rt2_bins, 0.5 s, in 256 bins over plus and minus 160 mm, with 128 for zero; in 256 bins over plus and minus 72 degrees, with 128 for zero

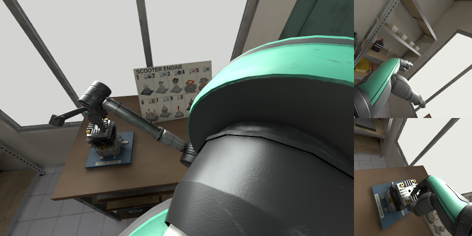R 491 -182 204, -2 0 -100, 99 -14 -2, 11, tips 15 26 124, 15 62 125, 6 43 73, -10 40 64, -22 41 57. L 400 387 520, 63 -77 -9, -78 -61 -14, 96, tips 15 12 123, 21 -106 124, 4 -106 125, -13 -107 122, -28 -104 102. Base. Head -54 48. Camera 45 -64 643, 39 -55 -74, -81 -58 0

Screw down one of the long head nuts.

0 139 128 139 129 128 128 230 128 128 128 128 126 128 128 128 129 128 128 130 129 126 130 128 128 128 128 128 128 0 128 128 128 128 128 128 128 128 128 128 128 128 128 128 128 128 128 128 128 128
